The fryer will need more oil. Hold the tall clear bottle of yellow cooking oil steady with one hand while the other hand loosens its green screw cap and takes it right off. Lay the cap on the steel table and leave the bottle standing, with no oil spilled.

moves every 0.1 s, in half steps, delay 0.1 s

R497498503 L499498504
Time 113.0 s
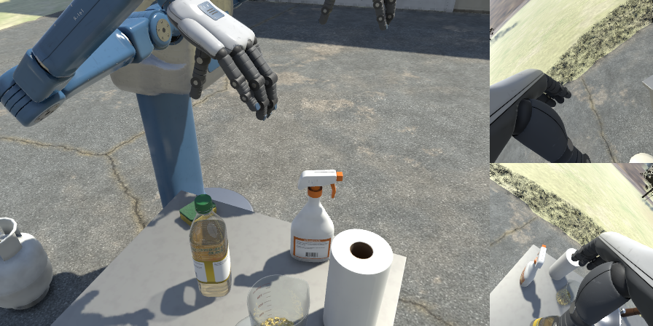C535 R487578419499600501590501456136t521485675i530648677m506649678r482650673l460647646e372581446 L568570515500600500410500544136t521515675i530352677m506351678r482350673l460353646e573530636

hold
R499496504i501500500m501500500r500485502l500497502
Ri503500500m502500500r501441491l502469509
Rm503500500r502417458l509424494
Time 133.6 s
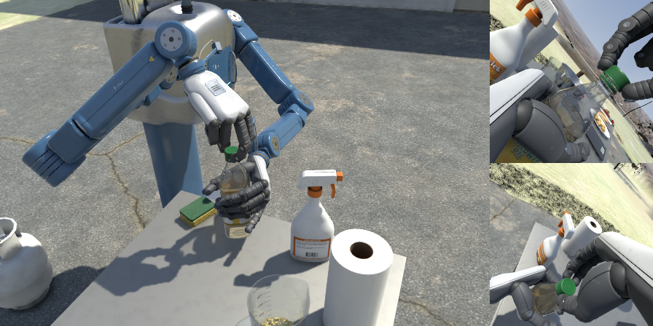C535 R483623441499600500578501437028t523540677i533591678m509588678r486561579l468560572e371625447 L475654431421505439439499579031t522481676i529423677m506434676r483425672l460354646e538675595

R500496500501426498500
R500494500501426498500
R501494498501426498500
R500496500500426500500
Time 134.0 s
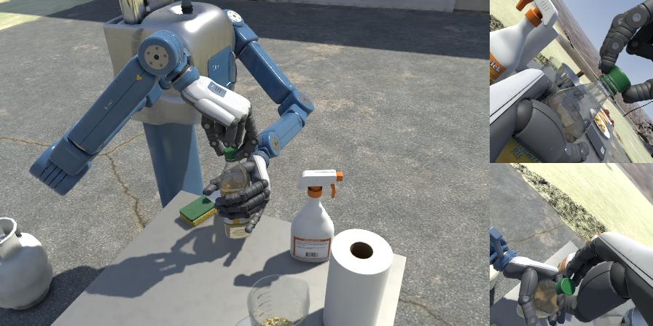C535 R483623440499600500599501489028t524540677i533591678m509588678r486561579l468560572e372634448 L475654431421505439439498579030t521480676i529423677m506434676r483425672l460354646e538675595

R500496500500426500500
R500496500500426500500
R500496500500426500500t498516496i499493498m500496498
R500496500502426501500
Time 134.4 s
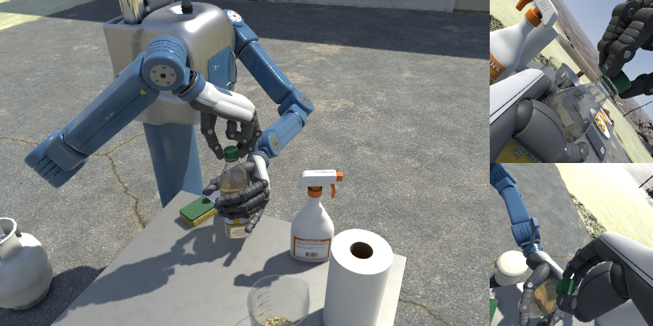C535 R483623440499600499590501544028t525541677i534592678m509587677r486561579l468560572e373626446 L475654431421505439439498579030t521480676i529423677m506434676r483425672l460354646e538675595

R500496500502428501500
R500496500500430500500e511356505
R500498500500428500500t496515496
R502498501500424500500
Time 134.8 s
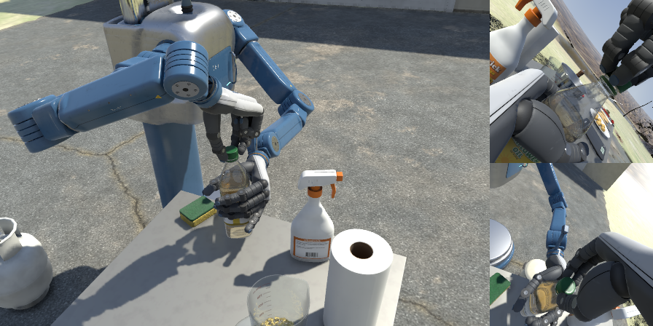C535 R483622440500600500555500583028t525542677i534593678m509589677r486561579l468560572e372600446 L475654431421505439439499579030t521480676i529423677m506434676r483425672l460354646e538675595

R504498501499426502500
R502498501499426502500
R502498501499424502500e581418505 L495498505
R501498502497426503500
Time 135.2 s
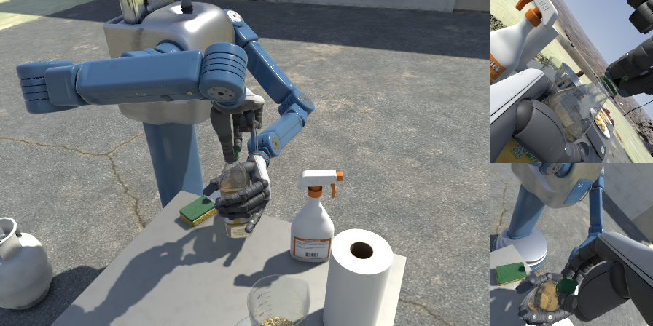C535 R484622440501600501501499600028t523542676i534593678m509590677r486561579l468560572e384577447 L475654431421505439439498579030t521479676i529422677m506434676r483425672l460354646e539675595

R501498502497426503500 L495498505
R501498502498426501500e571456505
R501498502498426501500e567432520
R501498502498424501500t499512497i498491498m500492498e566404540
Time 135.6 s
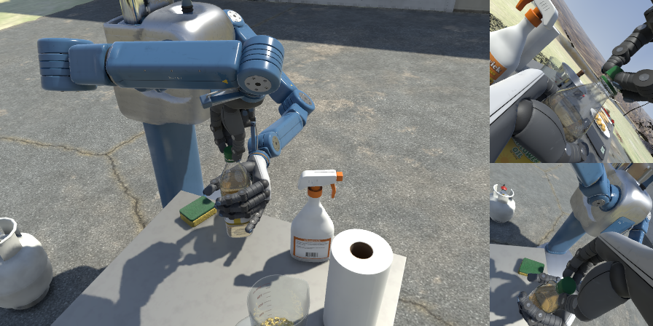C535 R484622440501600501448500585028t522543676i534593678m509590678r486561579l468560572e398566448 L475654431421505439439498579030t521479676i529422677m506434676r483425672l460354646e539674595

R501498502495424503500e560404547
R501496502495432503500e547426540
R499494502498446501500e534452528
R498492499498458501500e523468521
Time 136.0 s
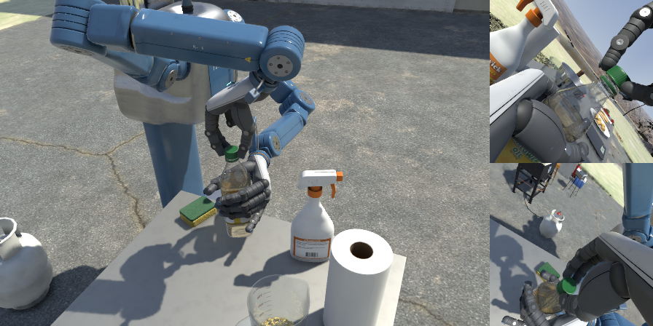C535 R484622441500600501412500548028t521543676i534593678m509591678r486561579l468560572e407548456 L476654432421505439439498579030t521479676i529422677m506434676r483425672l460354646e539674595

R499490502496462501500e517478515
R501488504496470499500e510486509
Re510494503
R501494504t503512497m499491497
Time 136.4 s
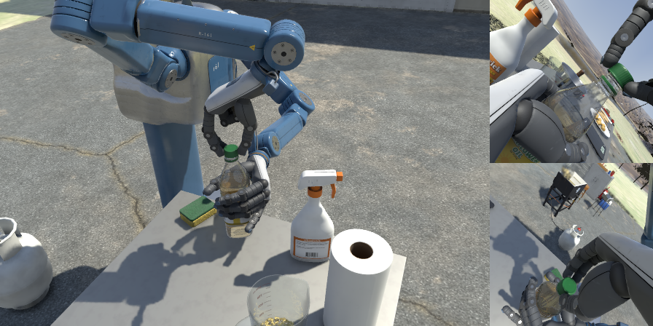C535 R484621441500600500403500525028t520543676i534593678m509591678r486561579l468560572e409543460 L475654432421506439439498579030t521480676i529423677m506434676r483425672l460354646e539674595

hold
hold
L499496504500500500500
hold
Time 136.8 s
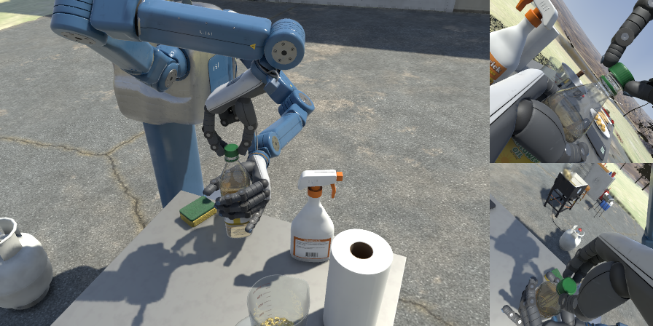C535 R484620441500600500403500525028t521543676i534593678m508591678r486561579l468560572e409543460 L475654432421505439439498579030t521480676i529423677m506434676r483425672l460354646e539675595

hold
L497498503
L499496504500500500500
hold
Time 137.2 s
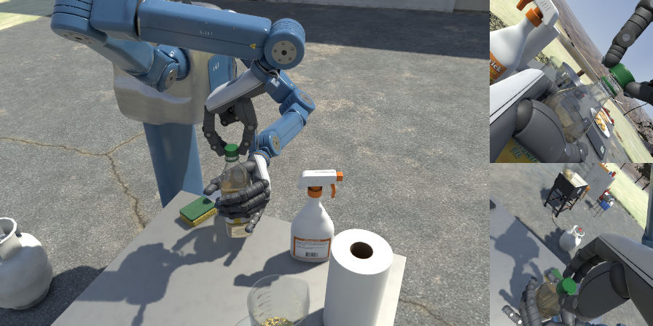C535 R484620441500600500403500525028t521542676i533592678m508590678r486561579l468560572e409543460 L475654432421505440439497579030t520480676i529423677m506434676r483425672l460354646e539674595

hold
Lt501491500
L499496504500500500500
hold
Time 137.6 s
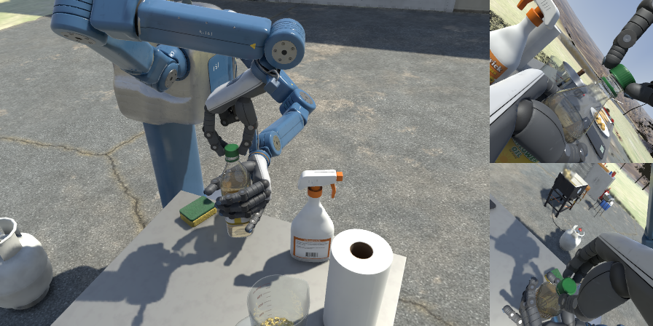C535 R484620441500600500403500525028t522542676i533592678m508590678r486561579l468560572e409543460 L476654432420505440440496580030t519480676i529423677m506434676r483425672l460354646e540673595

hold
hold
R497486503500504500500e511492505 Lt502492500i500509497
R496476501500508500500e513482514 Lt501497500i500504499
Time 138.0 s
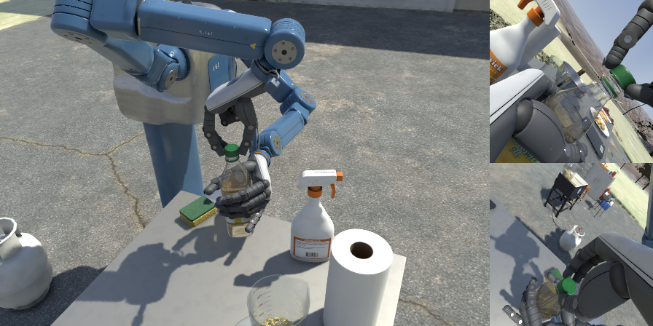C535 R484620441500600500403500525028t522542676i533592678m508590678r486561579l468560572e409543460 L476654432420505440440496580030t519480676i529423677m506434676r483425672l460354646e540673595

R493470496500512500500e512478516 Lt499500500i500499500
R488472491500516500500e511482513 Lm500499500r500499500
R480482480500520500500e505486512 Lt500499500i500499500m500498500r500498500
R469488469499520502500e500490508 Lt501500500m500498500r500498500
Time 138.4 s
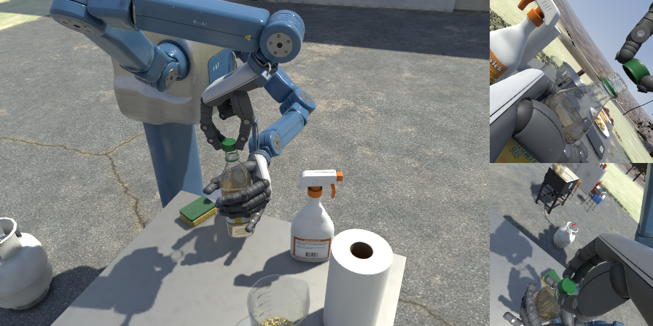C535 R482615439501600500406500535028t522542676i533592678m508590678r486561579l468560572e409538464 L476654432420505440440496580034t518483675i529420678m506434676r483425672l460354646e540674595

R461492459499522502500e495496503 Lt501501500i500500499m500497500r500497500
R457494453500526500500e492502498 Lt502503500i500494499m500492500r500493500
R452502448498530499500e489510493 Lt503505501i500484500m500485502r500488500
R447508444498532501500e489516489 Lt503508501i500475500m500483501r500483500l500499500
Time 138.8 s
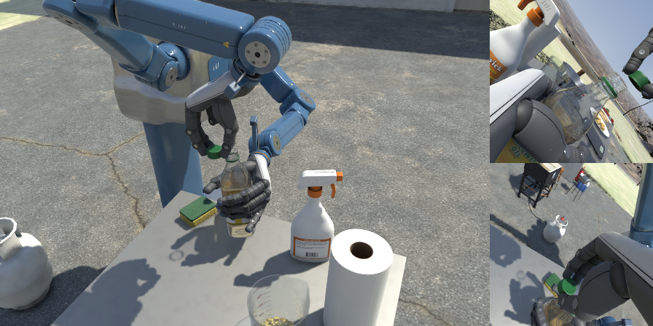C535 R474614429500600501415500552028t522542676i533592678m508590678r486561579l468560572e406536466 L476654432420505440440496580043t519486675i530416677m506427675r483419672l460354646e540673595

R447516444499534502500e490524483 Lt502510501i500474500m500482501r500481501
R450524445499534502500e491530479 Lt502512500i500483500m500481500r500478501
R454534448498534501500e490534475 Lt501513500i500490501m500480501r500479500
R455542453498536501500e490536475 Lt501514499i500492501m500478501r500483500
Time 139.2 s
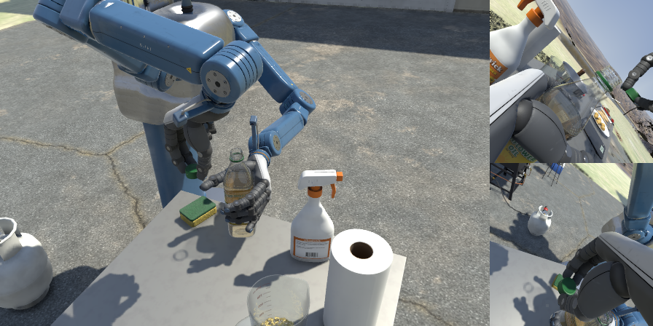C535 R463619416500600501431499573028t522542676i533592678m508590678r486561579l468560572e401541463 L476654432420505440439496579084t522499676i530387677m506403677r483393673l460353646e540673595

R459550460498536499500e492538475 L495500503497500497500t500513499i500491501m500478501r500487500
R466558466498536499500e492540475 L493500502493498494500t501510499i500490500m500481500r500489500
R470564471498536499500e493542473 L497498503t501506499i500490500m500485500r500489500
R475570477498536499500e491544473 L502498507t500503499i500490500m500488500r500489500
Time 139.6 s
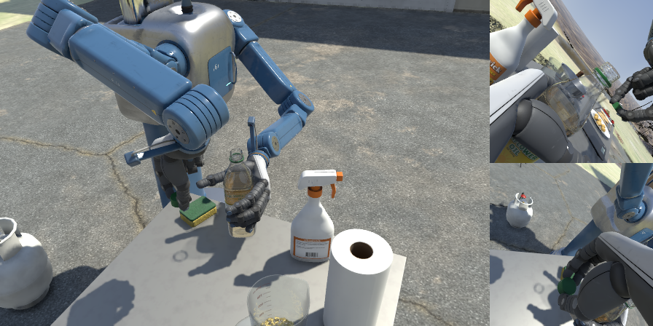C535 R455631406500600500454500589028t522542677i533592678m508590678r486561579l468560572e397548458 L475654432421506439439500579120t523516675i530375678m506375678r482374673l460353646e539675596

R482574483498536499500e492544475 L504498507t500501499i500492499m500491500r500492500
R487574488498536499500 L504498507t499499500r500495500
R490574491498536499500e472566472 L506498508t499497501i500498500
R491574495499536498500e464572472 L506496508t499496501
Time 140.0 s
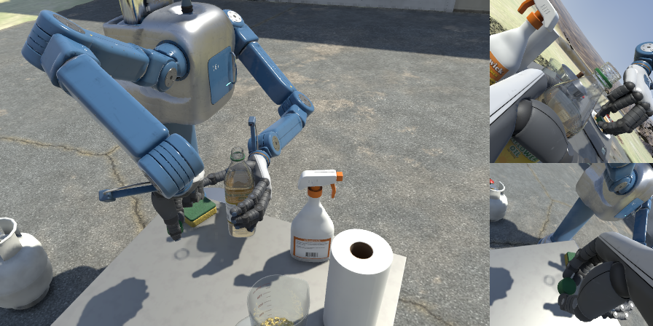C535 R451648402499600500481500598028t522542677i533592678m508590678r486561579l468560572e394557454 L476654433421505438438500579131t523517674i530365678m506365678r482364673l460353646e539676596

R492576498499534498500e473560478 L502496507t500495501
R494576498499532498500e472564480 L500496506t500495501
R496576501499520498500e473576478 L503498505
R498576501e489568478
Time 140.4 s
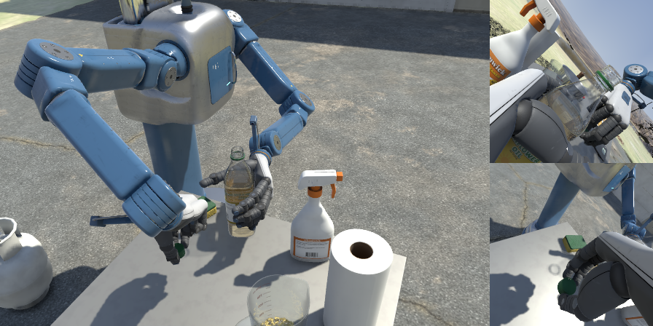C535 R450666400499600500506500600028t522542677i533592678m508590678r486561579l468560572e386570449 L477654434421505438438500579126t522512675i530365678m506365678r482364673l460353646e540676597

R499568502e505550483 Lt499499500
R499558502e510538486 Lt499499500
R499548504e509532488 Lt499499500
R497538503e509526490 L497496503
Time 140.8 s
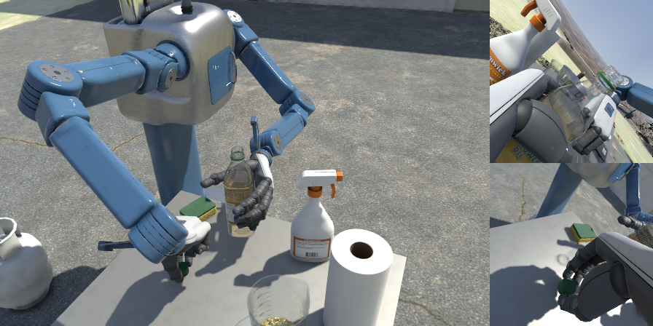C535 R450681400499600500507500600028t522542677i533592678m508590678r486561579l468560572e384581446 L478654433421506438438500579126t522512675i530365678m506365678r482364673l460353646e540676598

R497526505e510518492
R498518506t500511497i499493498m500494497
R499506504t499509498i499494498m500495498
hold
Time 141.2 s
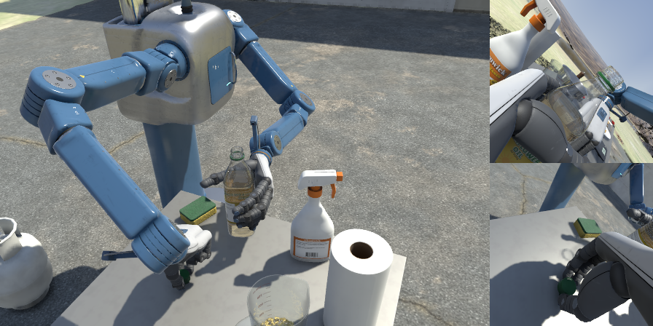C535 R450687400500600500506500600028t522542677i534592678m508589678r486561579l468560572e385584445 L477654434421505439438500579125t522511675i530365678m506365678r482364673l460353646e540676598

Rt500511498i499493499m500494498
Rt500513497i499492498m500493497
R497498503
hold
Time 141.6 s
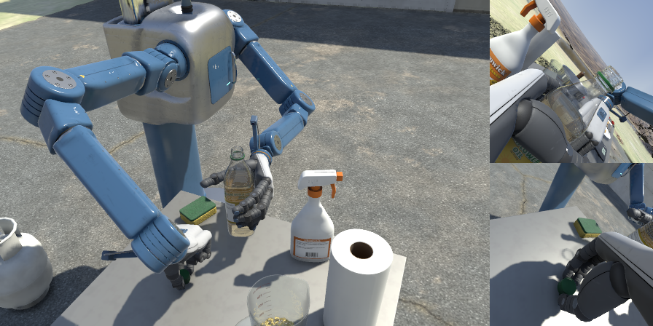C535 R450687400500600500507500600028t522542677i534592678m508589678r486561579l468560572e385584445 L477654434421505439438500579125t522511675i530365678m506365678r482364673l460353646e540676597

hold
Lt500499500
hold
R497496503
